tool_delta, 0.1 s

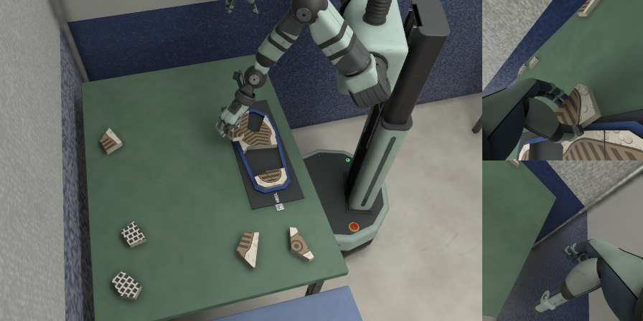R 10 967 1344, 1 100 0, -100 1 7, 81, tips 13 -10 103, 18 89 104, 3 90 105, -11 90 102. L -32 1105 920, 0 100 2, 74 -1 68, 43, tips 12 -9 104, 20 -66 106, 5 -65 105, -8 -36 47. Base. Camera 1178, 0 81 58, 100 0 0

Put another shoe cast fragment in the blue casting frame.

R500500500500500500500 L501535499499500531485t501481497i500509499m500511497r500500500 B500500500
